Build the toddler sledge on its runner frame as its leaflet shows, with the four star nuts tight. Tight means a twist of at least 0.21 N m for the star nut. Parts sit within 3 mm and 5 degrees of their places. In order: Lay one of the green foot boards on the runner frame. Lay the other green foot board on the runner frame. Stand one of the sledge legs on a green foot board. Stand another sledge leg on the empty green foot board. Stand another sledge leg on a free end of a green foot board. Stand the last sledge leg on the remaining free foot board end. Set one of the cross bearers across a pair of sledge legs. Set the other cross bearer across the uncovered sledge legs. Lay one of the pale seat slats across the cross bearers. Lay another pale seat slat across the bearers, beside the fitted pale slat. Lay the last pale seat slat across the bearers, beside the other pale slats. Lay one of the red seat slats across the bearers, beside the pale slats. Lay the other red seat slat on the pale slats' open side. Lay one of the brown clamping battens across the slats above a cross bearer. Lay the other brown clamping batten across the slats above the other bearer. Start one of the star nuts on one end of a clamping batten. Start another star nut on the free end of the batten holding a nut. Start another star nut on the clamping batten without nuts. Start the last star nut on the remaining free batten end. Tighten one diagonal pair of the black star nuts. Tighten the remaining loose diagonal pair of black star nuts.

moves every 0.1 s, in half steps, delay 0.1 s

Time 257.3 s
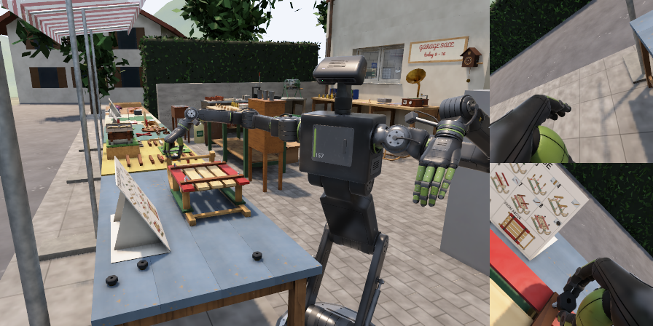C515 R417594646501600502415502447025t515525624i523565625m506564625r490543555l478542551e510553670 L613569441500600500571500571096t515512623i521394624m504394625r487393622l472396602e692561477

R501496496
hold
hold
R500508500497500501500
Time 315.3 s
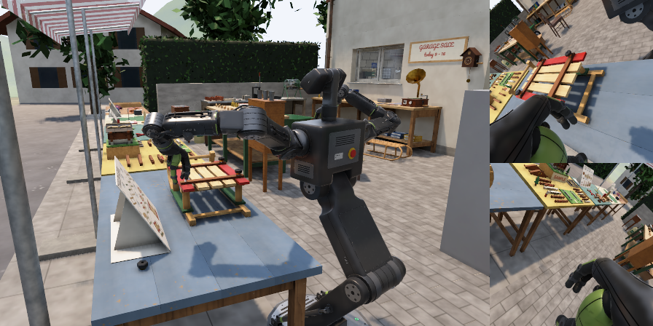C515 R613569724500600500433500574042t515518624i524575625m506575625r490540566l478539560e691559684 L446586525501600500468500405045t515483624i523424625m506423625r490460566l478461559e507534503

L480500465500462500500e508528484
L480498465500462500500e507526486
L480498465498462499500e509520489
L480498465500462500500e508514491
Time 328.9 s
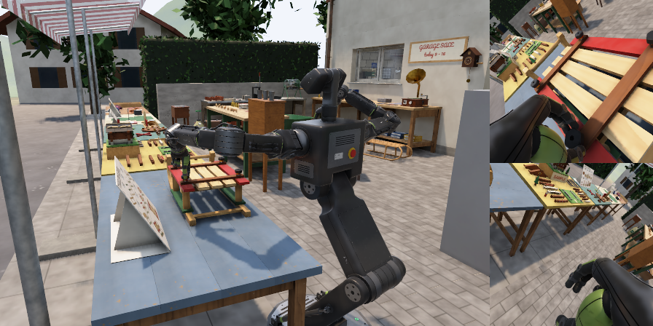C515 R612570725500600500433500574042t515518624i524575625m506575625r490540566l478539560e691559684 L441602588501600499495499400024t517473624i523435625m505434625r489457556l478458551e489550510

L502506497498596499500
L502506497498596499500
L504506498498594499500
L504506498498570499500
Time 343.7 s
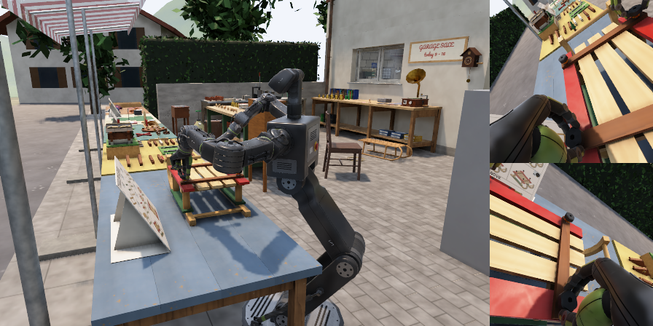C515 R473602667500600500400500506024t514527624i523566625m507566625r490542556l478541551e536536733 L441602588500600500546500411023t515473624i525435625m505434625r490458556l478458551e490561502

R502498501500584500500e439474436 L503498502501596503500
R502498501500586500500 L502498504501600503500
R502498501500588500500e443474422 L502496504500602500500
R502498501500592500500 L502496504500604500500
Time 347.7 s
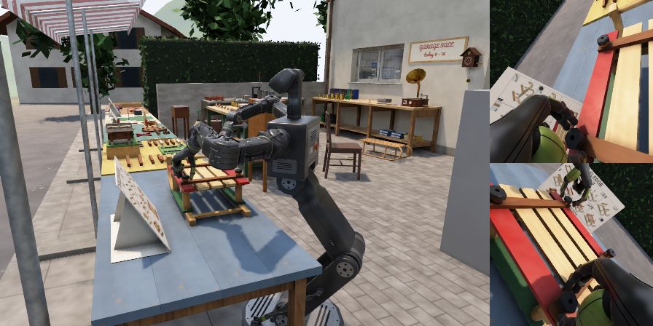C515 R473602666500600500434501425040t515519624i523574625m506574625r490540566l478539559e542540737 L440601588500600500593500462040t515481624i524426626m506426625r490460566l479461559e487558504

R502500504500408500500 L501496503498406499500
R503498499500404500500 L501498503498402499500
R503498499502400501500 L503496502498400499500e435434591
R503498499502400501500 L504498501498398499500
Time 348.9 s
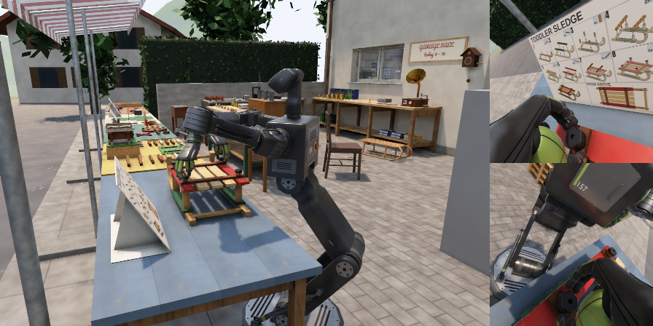C515 R474602667500600500571500429040t515519624i523574625m506574625r490540566l478539559e515558721 L440601588500600500542500591040t515481624i524426626m506426625r490460566l479461559e463537538

Rt500505500i500496500m500495500 Lt500496500i500506500m501505500
R500498500
R499498502499502502500i500496500m500495500 L501498498500502500500t500496500i500506500m500505500
Rt500504500i500496500m500495500 L503498499500504500500t499497500i500506500m500505500
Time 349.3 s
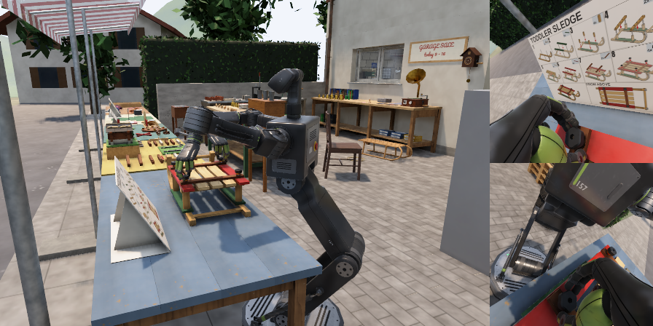C515 R473602667500600500571500429032t515523624i523570625m506570625r490540566l478539559e515558721 L440601588500600500542500591033t516477624i524431626m507430625r490460566l479461559e463537538

R503498502500504500500t500504500i500496500m500495500 Lt499497501i499500500m500505500
Rt500504500i500501500m500495500 L503498502500502500500t500497501i500499500m500501500
R503498502500502500500t501507498i500497499m500497498e502494501 L503498502500502500500t500495499i499506499m500504499
R503498502500502500500t502521493i499490497m500491495r500500498l500500498e500494500 L503498502502504501500t502481494i499514497m499511496r500500498l500500498
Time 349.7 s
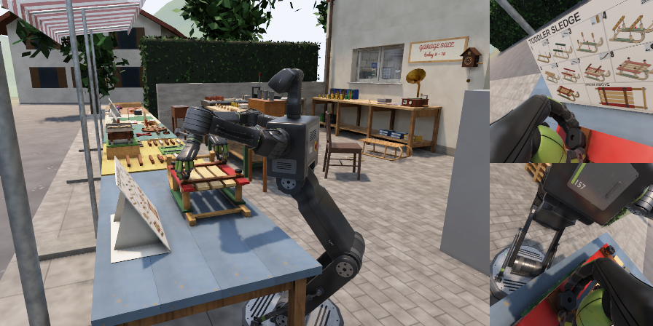C515 R473602667500600500569500428028t515525625i524569625m506567626r490540566l478539559e515558721 L440601588500600500544500590029t515475625i524431626m507432626r490460566l479461559e463537538

R502498501500506500500t504532488i498484495m499485493r500500497l501500497e503496502 L502498501502508501500t503468487i497520493m499518492r500500497
R503498502500526500500t503525492i498487497m499487495e515500517 L503498502500526500500t504465485i497521492m499519491l501500497e509500487
R504498501499550502500t503525491i498486496m499487495r500500497l501501497 L503496502500550500500t503467487i497520493m499518492r500500497
R504498501499574502500t503526491m500487495r500500497 L504496501502576501500t501473490i498516495m500515494r500500497l501499498
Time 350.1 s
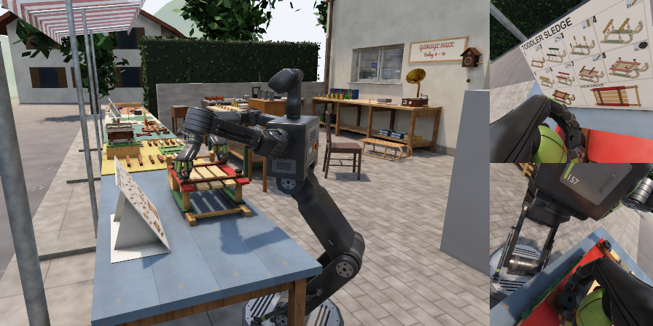C515 R473602667500600500559500419025t515528624i523568625m506566625r490540563l479539557e517557723 L440601588500600500556500583024t516473624i524435625m506434625r490460563l479460557e464537536

R503498502499590502500t503528490i498485496m500486495l500500498e562490555 L504496501501592503500l500500498e539524423
R502498501499598502500t504530488i498484495m500485494r500500497l500500498 L504498501501598503500t502469488i497518494m500517493r500500497l500500498
R502498501499600502500t505534486i498483495m500483493l500500498 L504498501501600503500t502466486i497519493m499518492l500500498
R502498501497598501500t505535485i498482494r500501497l500501498e562464533 L504496501502600501500t503464485i497520493m499519492r499499497l500499498
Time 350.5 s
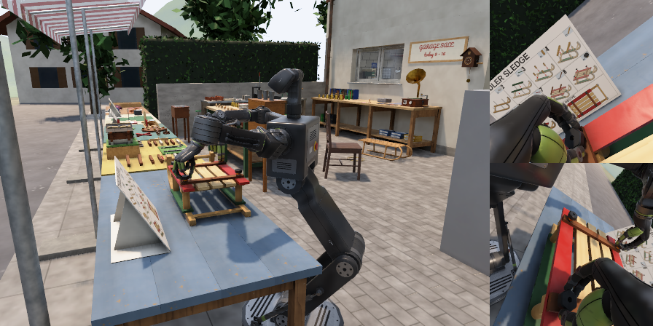C515 R473602667500600501496501400024t515527624i523567625m506566625r490540559l479540554e529555734 L440601588500600500596500529024t516473624i524435625m506434625r491460559l479460554e471542521

R503498499497594501500l500501498e553440518 L503498499502598501500l500499498
R503498499499586502500 L503498499502588501500t502465485l500499498
R503498499499576502500r499501499l500501499 L503496499502578501500
R503498499497572501500 L503498499502572501500r500499499l500499499
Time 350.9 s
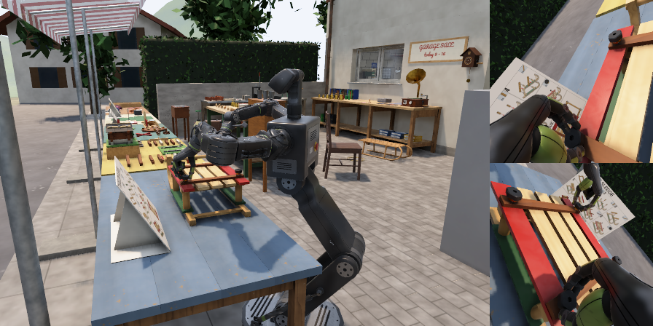C515 R473603667500600501435500424024t514527624i524567625m507566625r491541557l479541552e541544738 L441602588500600500593499462023t516473624i526436625m505434625r490459557l478459552e484555506

R503498499498570499500 L501498498502572501500
R503498499500572500500t506535485r500502499e487478484 L500498500502572501500t502468487i496516494m501518492r500499499
R501498498500574500500 L500498500502574501500t503464484i495518493m501519491r500498499
R501498498500580500500 L500498500502580501500
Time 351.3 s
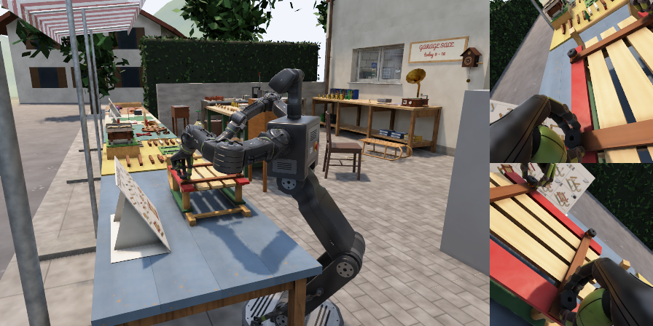C515 R473603667500600500405500467024t514528624i524567625m507566625r490543556l478542551e541536736 L441602588500600500560500420023t515473624i525437625m506434625r490458556l478458551e490561502

R501498498500586500500 L500498500502586501500m499519492r500499500
R499498497502592501500t507535485m498482492 L498498499502594501500m499519492
R499498497502598501500e428468424 L497498501502600501500
R498498499500600500500 L497498501502602501500
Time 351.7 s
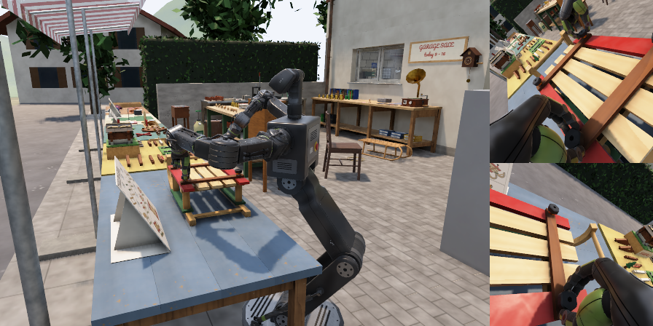C515 R473603667500600500405500531024t514528624i524567625m507566625r490543556l478542551e532532728 L441602588500600500498500400023t516473624i524436625m505434625r490457556l478458551e486558505

R498498499500600500500e436482419 L496498502502602501500e436464561
R499498502500600500500 L498498503500602500500t500465485i497520493
R499498502500602500500 L497496505499602502500
R499498502501602498500e453508433 L498498506499602502500e441478579
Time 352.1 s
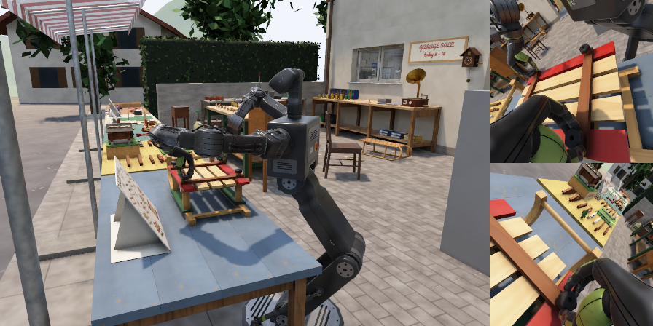C515 R473603667499600499450501587024t515527624i524567625m506566625r490543556l478542551e519528712 L440602587500600500430500428023t517473624i524435626m505434626r490457556l478458551e473552517

R499498502501600498500e464500435 L498498506500602500500
R499498502500600500500e475486433 L500498507499602502500e457478577
R501498503500594500500e484484441 L500498507499596502500
R501498503500560500500 L503496507497560501500
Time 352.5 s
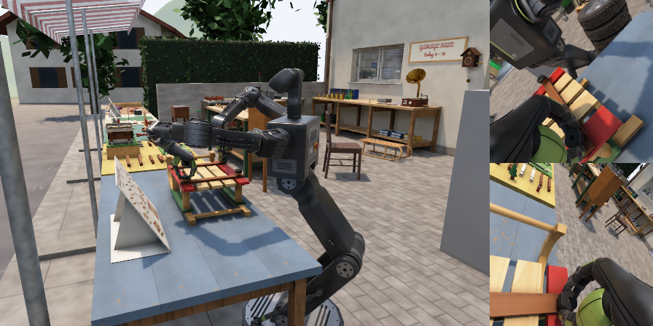C515 R473603666499600500521500598024t514528624i524567625m506566625r490543556l478542551e511527699 L440602587499600501400500495023t517473624i524435626m505434626r490457556l478458551e463548532

L503496507498522499500
Lt499465485
hold
Rt506527490i498487496m500487495 Lt498473490i498516495m500515494
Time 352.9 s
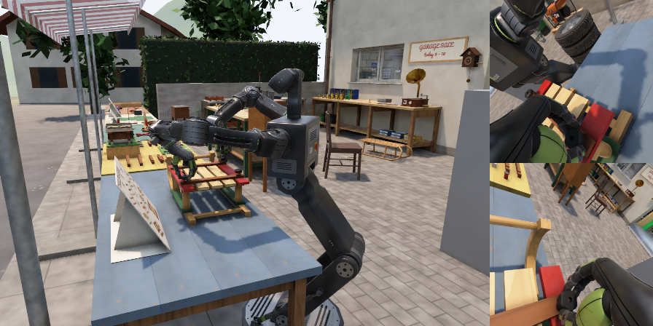C515 R473603667499600500538500593024t514528624i524567625m506566625r490543556l478542551e510526695 L440602587500600501401500513023t517473624i524435626m505434626r490457556l478458551e460547537

Rt502510498i499495499m500495499 Lt499491498i499505499m500505499
Rt500499500i500501500m500501500 L503496507499498502500t500501500i500499500m500499500
R502498501499498497500t500497500i500503500m500503500 Lt500503500i499497500m500497500
R502498501499496497500t500496500i500505500m500505500 L502496504500498500500t500504499i499495499m500495499
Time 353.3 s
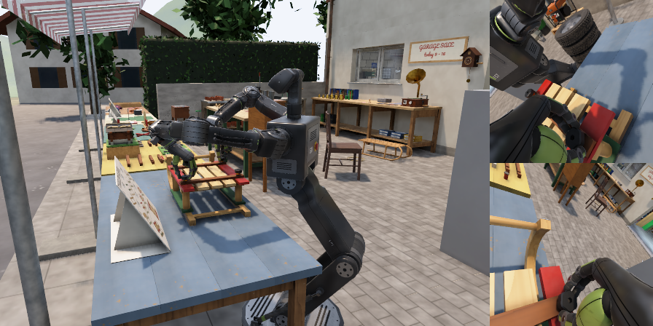C515 R473603667499600500538500593028t514525624i524568625m506567625r490543556l478542551e510526695 L440601587500600500401500512027t517475624i525433626m505432626r490457556l478458551e460547537

Rt501493500i500508500m500508500r500498503l501498502 L503496502498496499500t499507500i499492499m501492499r500502503l501502502
R504498501500494500500i500503500m500505500r500496505l501497503e502494494 L504498501497492501500t499505500i499493499m501495499r500501503l500501503
R504498498500472500500t501497500i500501500r500499505l500499504 L503498499500470500500i499496500m501498500r500502506l501502505
R504498498500444500500t500501500r500499503l500499503 L504496498500444500500t499500500i500500501r500501504l500501504e516502468
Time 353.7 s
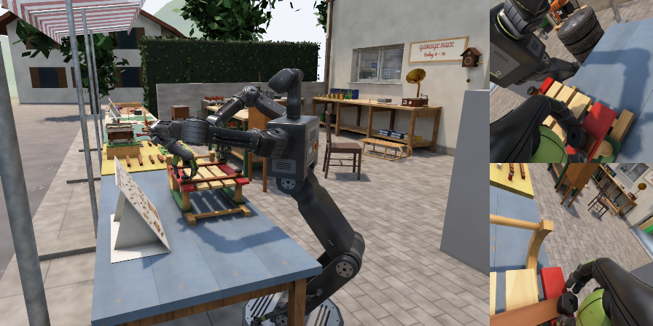C515 R473603667500600500533500594041t515518624i524574625m506574625r490540560l479539554e511526695 L439601588500600500400500507041t516481624i524425625m506425625r490458559l478459553e460547537

R504498498500420500500r500500502 L504498498498418499500i500502500
R504496501500404500500t500501500r500500502l500500502 L504498501498402499500r500500502l500500502
R503498502500396500500r500500502l500500502e538484551 L504496501500394500500r500500502e549516425
R503498502502396501500r500500502 L503496502500392500500r500500502l501500502
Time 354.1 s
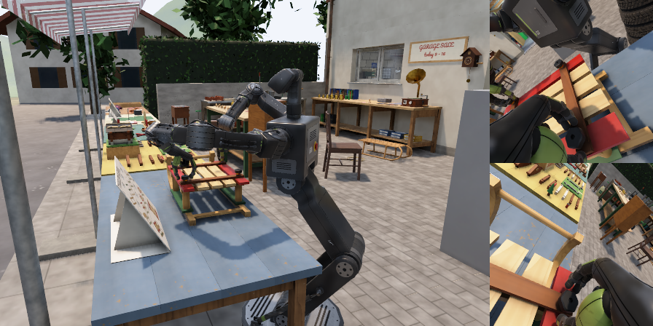C515 R473603667500600500471501596039t515520624i524574625m506574625r490541563l478539557e515523701 L440602588500600499416500446040t515481624i523426625m506426625r490459563l478461557e466549526

R503498502502396501500r500500502l501500502 L503498502500392500500r500500502
R503498502500396500500r500500502e555512580 L504498501501392498500
R503498502500400500500r500500502l500500502 L503496502501396498500r500500501l500500501
R503498502500404500500l500500501 L503498502500402500500r500501501
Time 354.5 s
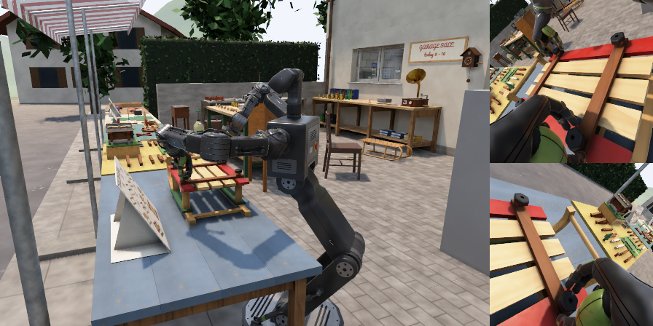C515 R473603667500600500412500548039t515520624i524574625m506574625r490541565l479539559e526522716 L440602588501600500480500402040t515481624i523426625m506426625r490459565l479461559e479554510

R502498501500408500500e557530566 L503498502500406500500
R501500503500412500500e554520550 L503496502500408500500
R501498503500418500500e544512536 L503498502500414500500
R501498503498426499500 L503498502500424500500
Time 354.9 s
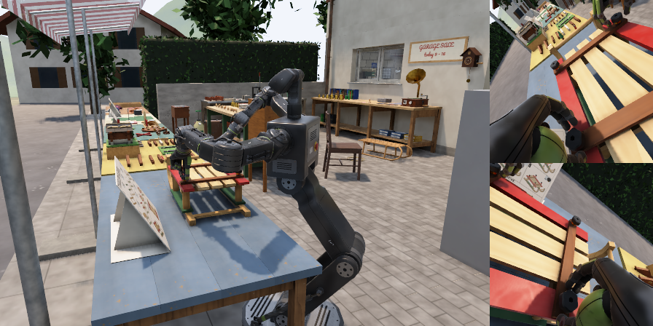C515 R473603666500600501402500482039t515520624i524574625m506574625r490540566l479539560e538527729 L440602588500600500547500412040t515481624i523426625m506426625r490460566l479461560e489560502

R501496503497432501500 L502498501500430500500
R501498503499436502500e507552529 L502498501500432500500
R501498503500434500500e495582533 L503496502498430499500
R503500502500430500500e484600528 L503496502498428499500
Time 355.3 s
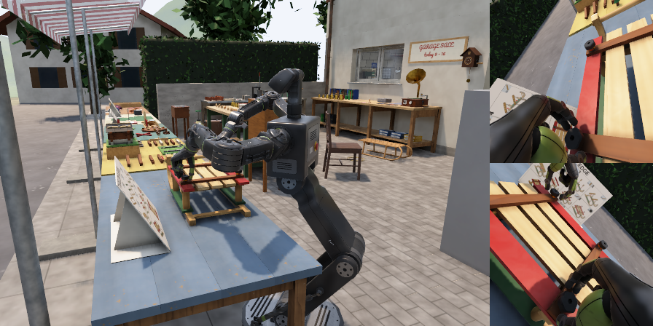C515 R473602666500600500423500436039t515520624i524574625m506574625r490540566l479539560e542534735 L440602588500600500585500448040t515481624i523426625m506426625r490460566l479461560e489560503

R503500502500424500500e473606516 L502498504498424499500
R502500504502412501500e456594495 L502498504499410497500
R502500501500400500500 L502498504499398497500
R502498501500394500500 L502498501498392499500
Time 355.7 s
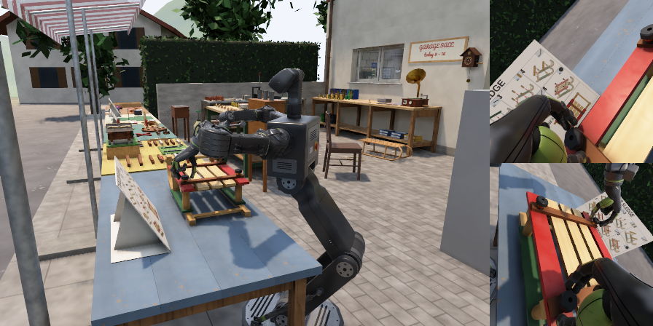C515 R473603667500600500473500404039t515520624i524574625m506574625r490540566l479539560e537555739 L440601588501600500600499507040t515481624i523426625m506426625r490460566l479461560e479551511

R503498499502394501500e425514446 L503498499498392499500
R501498498502394501500 L503498499498392499500e449456596
R502496497503408499500 L504498501498404499500e465456582
R503498499503446499500 L504496501498444499500
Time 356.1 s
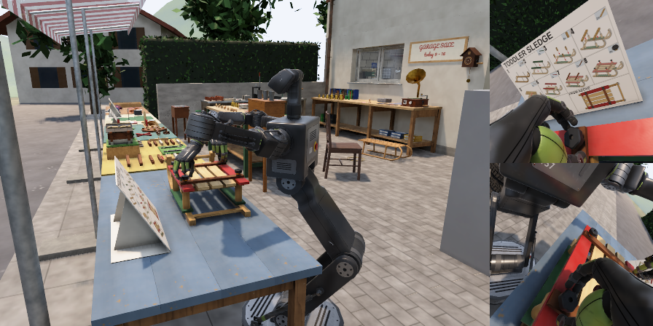C515 R473602667500600499548499412039t515520624i524574625m506574625r490540566l479539560e522560729 L440601588499600501565500576040t515481624i523426625m506426625r490460566l479461560e466541530

Re488490485 L504496501
Le498498506
R504496501
hold
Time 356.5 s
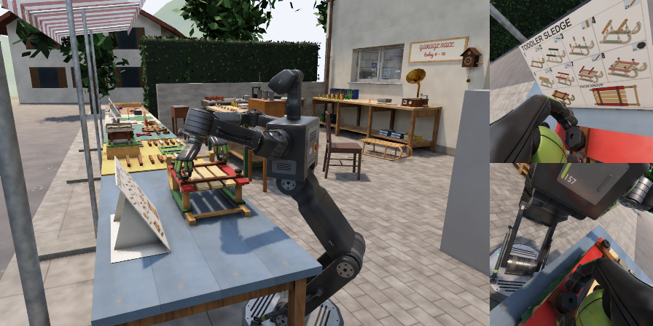C515 R473602667500600500561500420039t515520624i524574625m506574625r490540566l479539560e517559724 L440601588500600500553500585040t515481624i523426625m506426625r490460566l479461560e464538536

hold
R500500500t500502500i500498500m501498500 L500500500t500499500i500502500m500502500
R502500501500502500500t500505500i500496500m501495500 L501500498500502500500t500496500i500504500m500505500
Ri500496500m500495500 Li500504500m500505500
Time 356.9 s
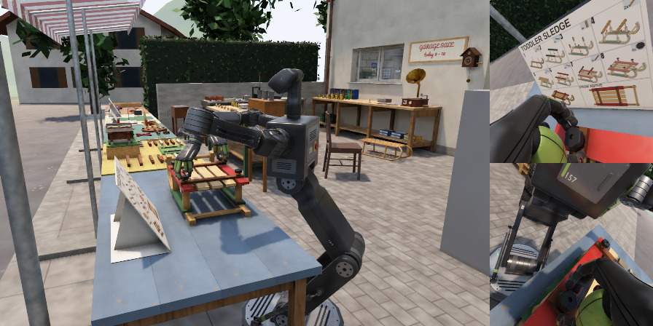C515 R473603667500600500560500420037t515521624i524573625m506573625r490540566l479539560e517558724 L440601588500600500553500585038t515480624i523427625m506427625r490460566l479461560e464538536

R504498501499504502500t500505500i500496500m500495500 L503498499500502500500t500496500i500504500m500505500
R503498499t500504500i500496500m500495500 L503498499500502500500t500497500i500504500m500505500
R502498501500502500500t500499500i500496500m500495500 L503498499500504500500t500497500i500504500m500502500
R502498501500502500500t500506499i500498500m500497499 Lt500497500i500499500m500500499
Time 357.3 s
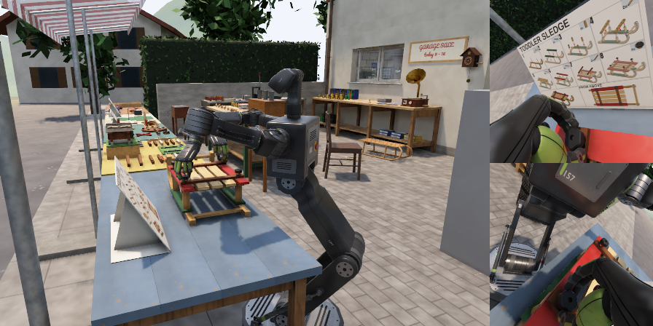C515 R473603667500600499559500419028t515525625i524568625m507567626r490540566l479539560e518558724 L440602588500600500555500584029t515476624i524432625m506432626r490460566l479461560e464538536

R503500502500508500500t502521494i499492498m499491496r500500498l500500498 L503498502500506500500t500494499i500503499m500504498
R502500504500528500500t504534487i498485495m499485493r500500497l501500497 L503498502500528500500t501480494i499510497m500511496r500500498l500500498
R502498501500552500500t505537485i498483494m499483492 L503498502500554500500t503468488i498517495m500518493r500500497
R504498501502578501500i497481494m499481492r500500497l501501497 L504496501501580503500t503466486i498518495m499518493r500500497l501500497e534518434
